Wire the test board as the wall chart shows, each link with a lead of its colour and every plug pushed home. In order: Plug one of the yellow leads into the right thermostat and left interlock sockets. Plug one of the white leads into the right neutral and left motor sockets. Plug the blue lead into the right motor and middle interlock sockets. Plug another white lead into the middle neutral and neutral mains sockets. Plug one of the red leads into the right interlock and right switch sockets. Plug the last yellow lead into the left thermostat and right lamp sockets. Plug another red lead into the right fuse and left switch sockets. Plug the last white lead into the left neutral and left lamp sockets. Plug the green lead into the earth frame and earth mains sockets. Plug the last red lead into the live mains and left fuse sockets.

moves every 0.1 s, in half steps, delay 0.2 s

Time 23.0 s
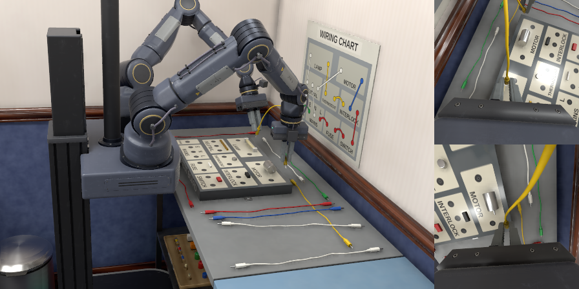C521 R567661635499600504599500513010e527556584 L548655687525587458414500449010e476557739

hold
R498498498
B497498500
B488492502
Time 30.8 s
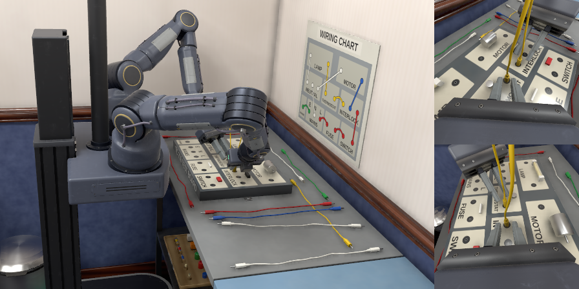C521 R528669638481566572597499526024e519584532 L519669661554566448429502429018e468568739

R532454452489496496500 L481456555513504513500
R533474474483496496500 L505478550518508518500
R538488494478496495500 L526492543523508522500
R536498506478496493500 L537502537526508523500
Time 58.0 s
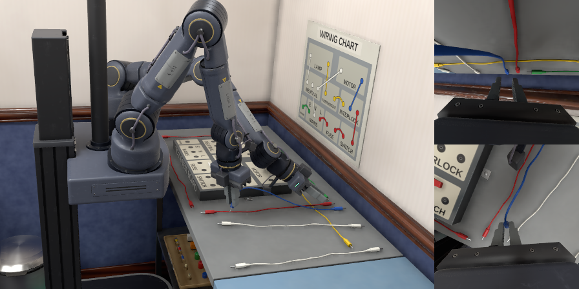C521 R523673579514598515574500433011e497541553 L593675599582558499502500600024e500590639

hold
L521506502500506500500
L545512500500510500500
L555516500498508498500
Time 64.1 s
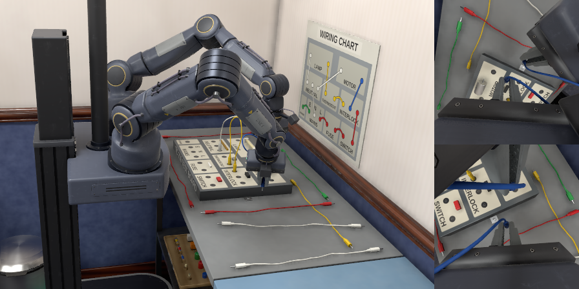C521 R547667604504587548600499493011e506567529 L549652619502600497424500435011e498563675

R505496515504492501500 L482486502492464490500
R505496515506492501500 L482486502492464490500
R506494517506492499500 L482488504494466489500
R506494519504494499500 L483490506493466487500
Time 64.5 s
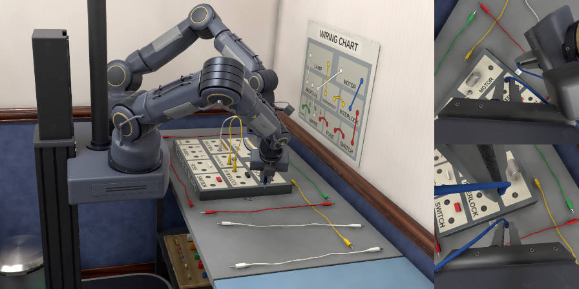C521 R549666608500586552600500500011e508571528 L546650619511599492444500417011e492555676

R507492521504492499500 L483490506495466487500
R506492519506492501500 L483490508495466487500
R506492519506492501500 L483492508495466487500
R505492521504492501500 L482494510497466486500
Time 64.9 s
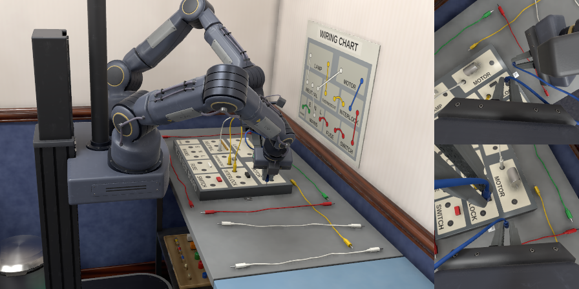C521 R551665612497584555600500506011e511574528 L542648620522597492467500406011e485548674

R505490523504492499500 L480494513499466486500e467474470
R505490521506492499500e513522501 L481496514499466486500e466478468
R505490523506492501500e515524501 L479500517499466486500e465480461
R508488525504492501500e516522507 L479500517501464485500e463482451
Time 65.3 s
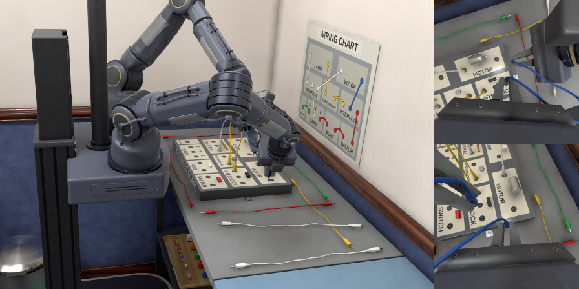C521 R552664616494581558599500512011e514578529 L539647622534594497492500400011e477541668

R506488527504492501500e517518511 L480504519503464485500e464486447
R506492525504492501500 L478510521503466485500
R506492525506492501500 L478514521503466485500
R506494527506492501500 L478524521505464485500
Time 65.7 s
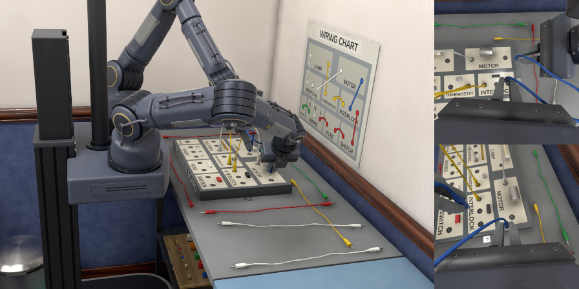C521 R554662621489579560598500518011e517582531 L535648626543590508518500402011e469538657

R506500527504492501500 L478536521507466486500
R506506525504492499500 L480550521506470489500
R502514520 L485566518504478491500
R500514510502498500500 L490556512503488493500
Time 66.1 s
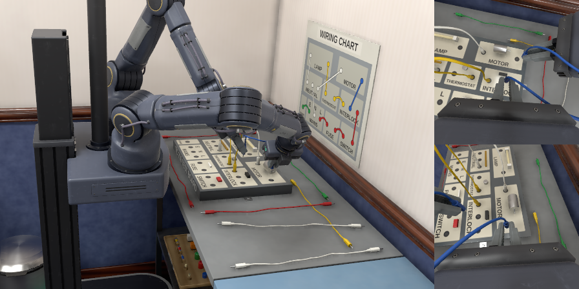C521 R556662627484576563597500524011e521587534 L530655630549584524543500410011e464543640

R499506504 L495526505
hold
hold
hold
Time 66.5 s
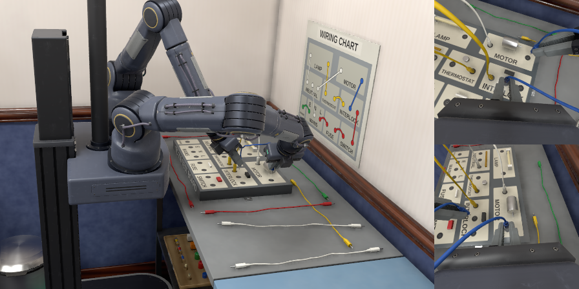C521 R557664629483575564597499526011e522589534 L529664632550582529550500413011e464548631

R498514500 L498516498
R498526500498500502500 L498528498
R498520500 L498522498
L498506500498500500500
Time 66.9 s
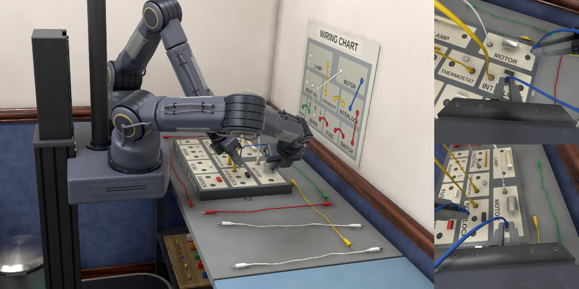C521 R556666629483575563596500526011e523591535 L529666632550582529550500413011e465551629

hold
L497498503
hold
hold
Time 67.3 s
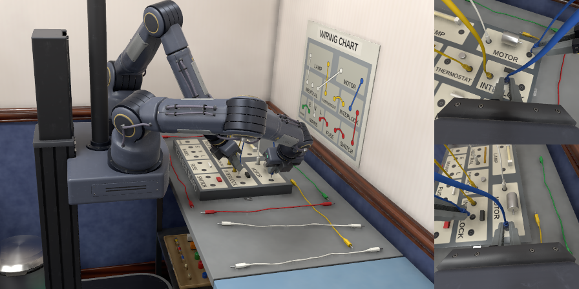C521 R556668629482576563597501526011e523591535 L529668632549582528550500413011e465551629

hold
hold
R498504502 L498504500
R498512502502500498500 L498512500502500500500
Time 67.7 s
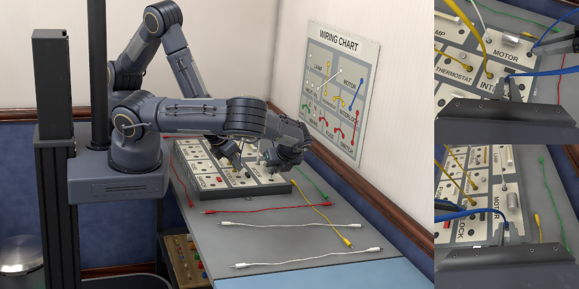C521 R557668629482576563597501526011e523591535 L529668632549582528550500413011e465551629

R498512502 L498512500
R498510500 L498510500
R498508500 L498508502
R498508500 L498508502
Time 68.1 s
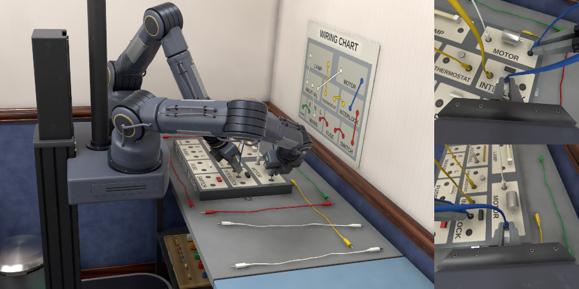C521 R557670629483575564597500526011e524593535 L529670632549582529550500413011e465553626

hold
hold
hold
R498512500 L498510500
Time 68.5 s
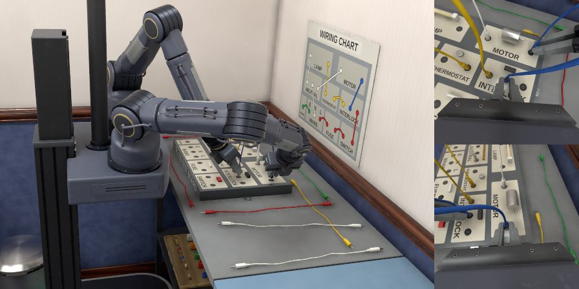C521 R557671629483575564597500526011e524594535 L529672632550582529550500413011e465554625

R498518500 L498516500
R498522502 L498522500
R498528502 L498526500498500500500
R498530502 L498526500
R498526500 L498524500
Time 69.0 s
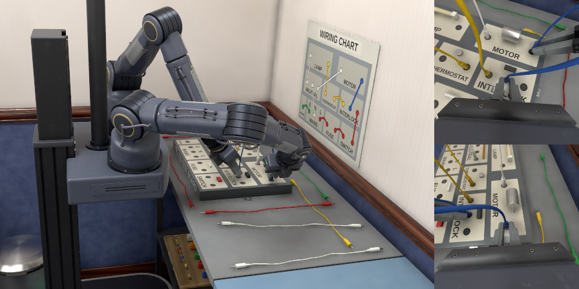C521 R557673629483575564596499526011e524596535 L529674632550581530550500414011e465557622

L498526500
hold
hold
R498512502498500498500 L498512500498500502500e510502506
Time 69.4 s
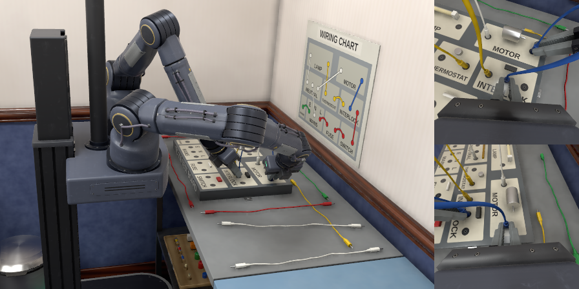C521 R557674629483574565597499526011e524597535 L529674632552580531551500414011e464558621

R498502502500500498510 L496500501500500500510e501496506
R498498502500500498508 L496498501500500500508e500496502
Le502498502
hold
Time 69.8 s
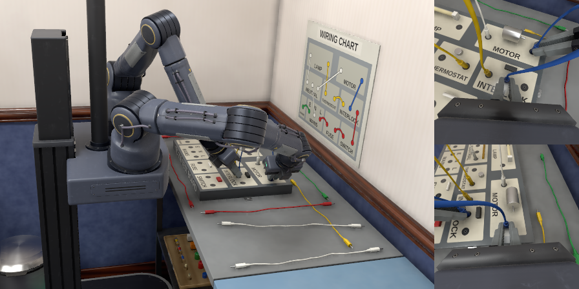C521 R557674629483573566596499526011e524597534 L529674632552580531551500414011e464557621

hold
R496498501500500500500
R498496498 L496496501
R501484487 L489482496
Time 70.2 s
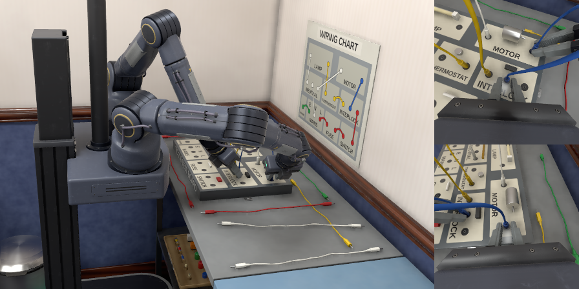C521 R557674629484574565596498526019e524597534 L529674632552580531551500414019e464557622

R506468472 L477466489
R509450457 L463446480
R515436448 L454434475498500502500
R526434443493494497500 L458436475495502507500
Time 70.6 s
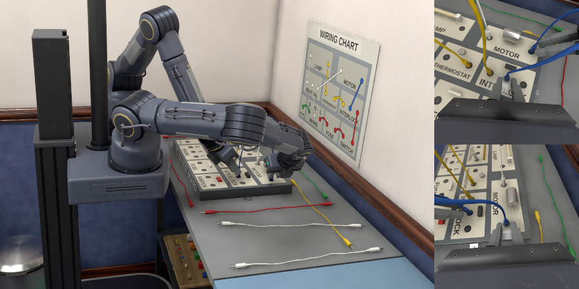C521 R558669624483574566596498526019e520592530 L526669630552580531551500414019e460551625

R539440444487488497500 L466448477493504514500
R547460463480482494500 L482470482490506521500
R551480479476480491500 L495490485485508526500
R549492489473478490500 L500502490484508528500
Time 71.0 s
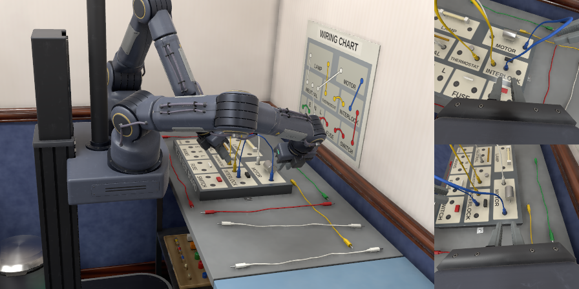C521 R565655612481578559595498532019e519585532 L517656624546585526549500413019e459540639

R543498492473476488500 L500506490486508528500
R538500496474476485500 L497508488486510528500
R532498497474476485500 L495508489486510528500
R528496498474476485500 L493508487488510529500
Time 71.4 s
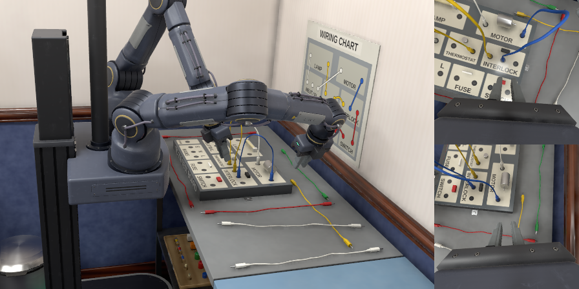C521 R576654609480590539588499548019e525582544 L518657621529595514543500410019e471540653

R526496498476476483500 L489508488488512529500
R524496497477476480500e509494531 L489508486488512529500
R522494497480478482500e508496527 L489508488490510529500
R516496499484482485500e505492523 L492508490491508524500
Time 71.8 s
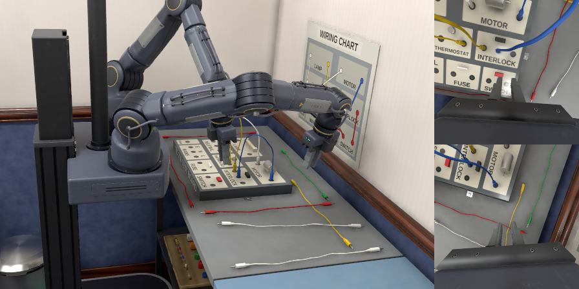C521 R582654608486597519577499564019e528580553 L516658618508600503535500406019e481545664

R512498499489488488500 L494504493491506516500
R504496501494492493500 L495502497496504509500
hold
hold
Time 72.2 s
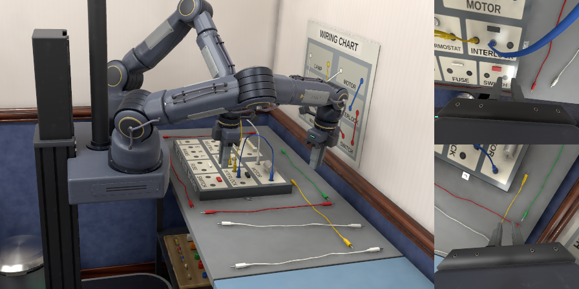C521 R586653608494600507569499573019e529578557 L515660616492600497530500405019e487550668

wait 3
L498500502
hold
hold
R498498500 L498500500
hold
B500499500
B500492500
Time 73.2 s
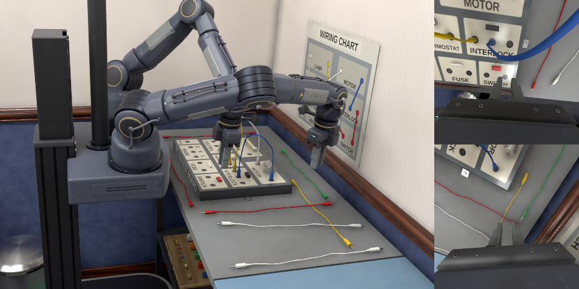C521 R586653608494600507568499573019e529578557 L515660616491600497530500404019e488551668

B500479500
B500464500
R499500494500500500500 B500453500
B500446500
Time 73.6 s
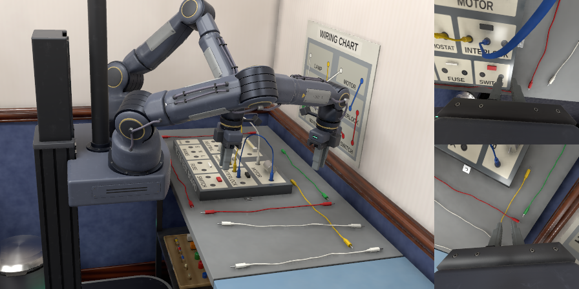C521 R588653600494600507568499573019e531578548 L517660609491600497530500404019e490551659

B500443500
B500445500
B500453499
B499462499
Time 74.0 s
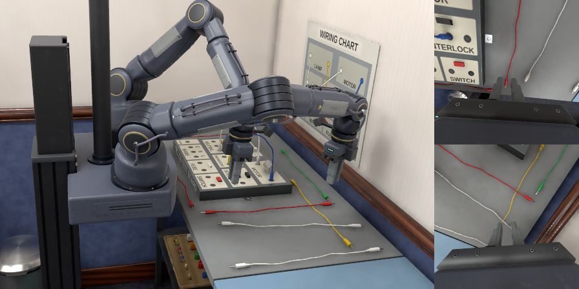C521 R595653576494600507568499573019e538578525 L524660584491600498530500404019e496551636

B499477500
hold
hold
hold
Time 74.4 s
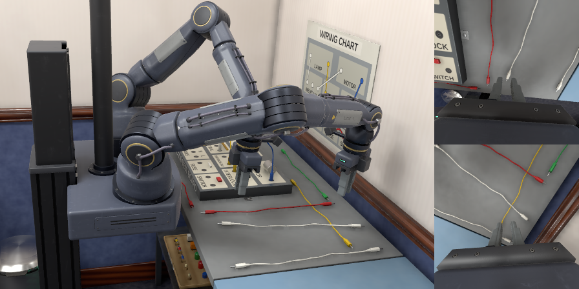C521 R597653565494600507568499573019e540578514 L527660573491600498529500404019e499550625

hold
hold
hold
hold
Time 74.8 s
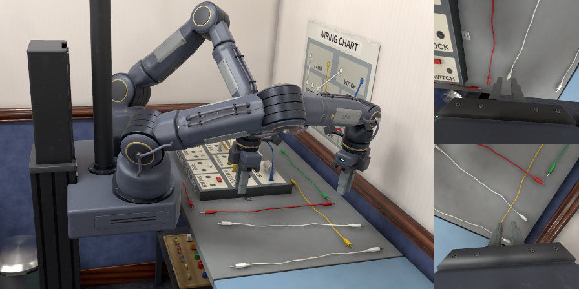C521 R597653565494600507568499573019e540578514 L527660574491600497529500404019e499551625

R498498502
R502498500497496497500 L500502500499502504500
R508498498492492492500 L502504498496504511500
R516496499489486488500 L501506496494506518500
R522494499488482484500 L503510495493506522500
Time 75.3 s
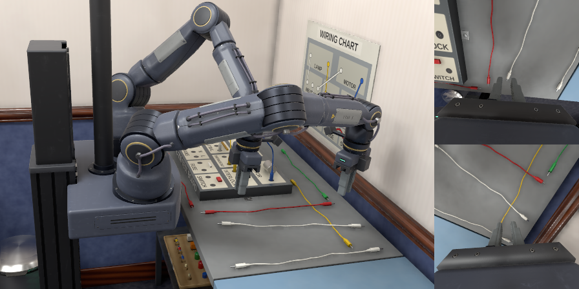C521 R598653565496600505567499574019e540578515 L527661573489599497529500404019e501553626

R526494498486482481500 L503512495493508526500
R528494498485480479500 L503512495494510528500
R528494498487478480500 L503512495494510528500
R530494497487478478500 L503514495494510528500
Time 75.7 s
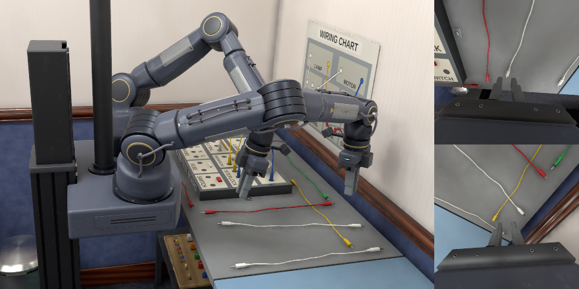C521 R604652565508600495556499583019e540575518 L528663572471595493523500403019e509563628

R530494497487478478500 L503514493494508528500
R530492497489478478500 L501514496494508528500
R532494497491478477500 L501514496494510530500
R534492499490478475500 L502514498496510529500
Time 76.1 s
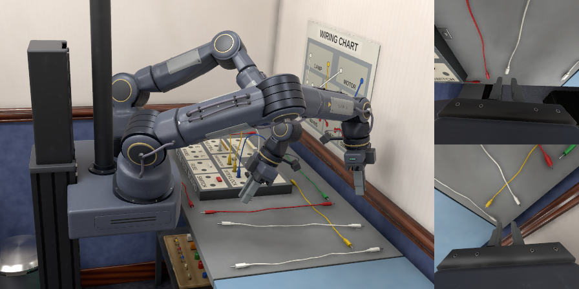C521 R611651564525596489541500591019e540573520 L529666571450586492516500401019e516576627

R534494499492478475500 L502516498498510529500
R531492499493478477500 L501516496498508527500
R528494498495480479500e500504490 L501518496498506521500
R522496499496484480500e500506490 L500518500499504515500
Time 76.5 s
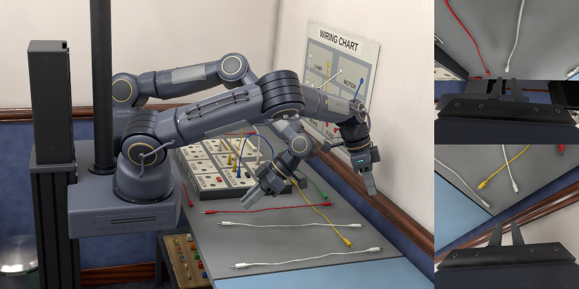C521 R619650563544589489525500597019e539572519 L530670570431572494508500400019e520593621

R513498501497490488500 L498520500
R504498501499494494500 L496522501498502502500
R500498500499498496500 L497514503
R498498500
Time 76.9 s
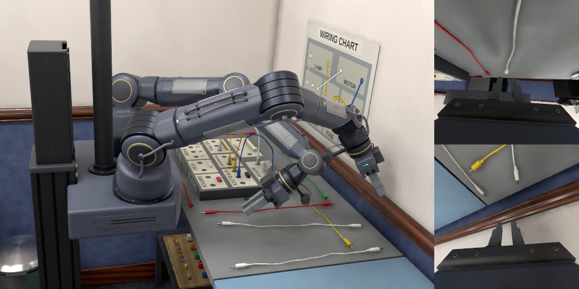C521 R623650563555583492515500599019e538572517 L530674569425566496506500400019e521601617

hold
hold
hold
hold
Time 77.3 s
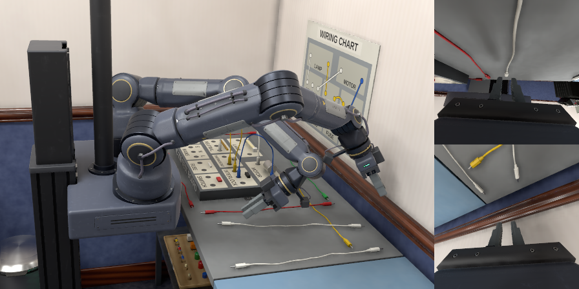C521 R624650563556583492514500599019e538572517 L530675569425565496505500400019e521602617

L498498500
L498496500
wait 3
L475506499
L452512498
L444514498502502500500
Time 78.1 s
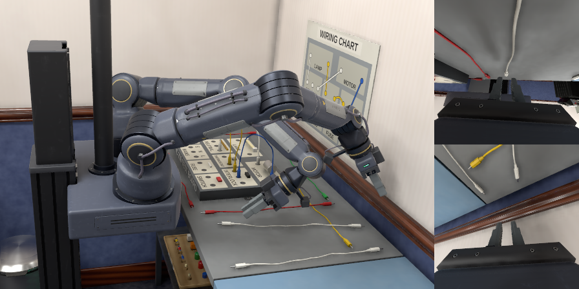C521 R624650563556583492514500599019e538572517 L530675569425566496505500400019e521601618

L451516499
L465520500
L482522502
L492520502
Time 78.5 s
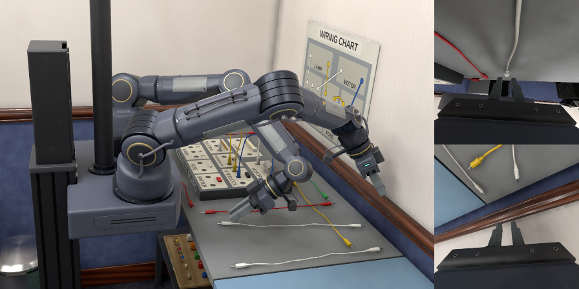C521 R624650563556583492514500599019e538572517 L519679568425566497504501400019e521597620

L496516501
L498512500
L498506500
L498506500500500498482
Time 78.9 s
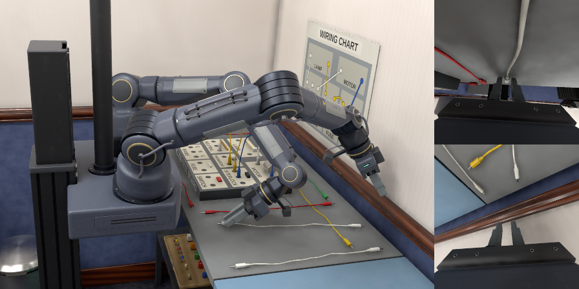C521 R624650563556583492514500599019e538572517 L518683569424565497504501400018e521599619

hold
hold
hold
hold
hold
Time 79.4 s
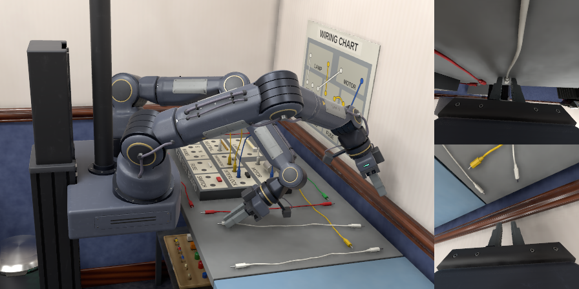C521 R624650563556583492514500599019e538572517 L518683568424565497505500400011e521600619

L498504502
R493502504500498498500 L498490502501500494500
R489506506501498496500 L500476502500500490500e499470513
R487508507500498492500 L502472502500500482500e496454517
R485510507498496492500 L507480503502500473500
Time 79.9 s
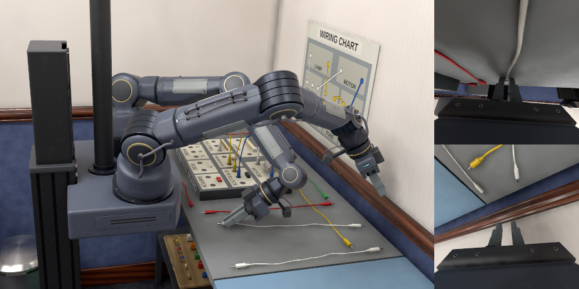C521 R623651563557582492513500599019e538572517 L518682568426567497505500400011e521596621

R484510510499496494500 L509486502501500467500
R486510509499496494500 L511488502500500465500
R486510509498496492500 L511490502502500463500
R485510507500496492500 L511490502502500463500
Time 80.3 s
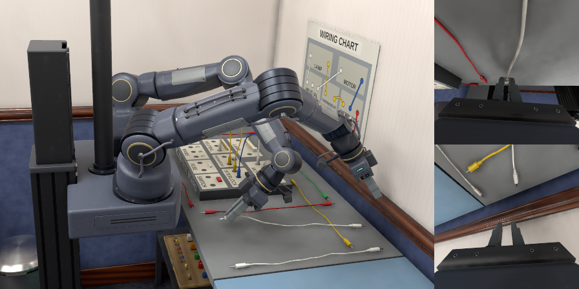C521 R620653565561579493511500599019e538571517 L520678569442581497505500400011e518582623

R483510508501496494500 L509490502502500463500
R483512508499498494500 L511492502502500463500
R482514510498496492500 L511492502502500463500
R478516511500496490500 L511490502502500463500
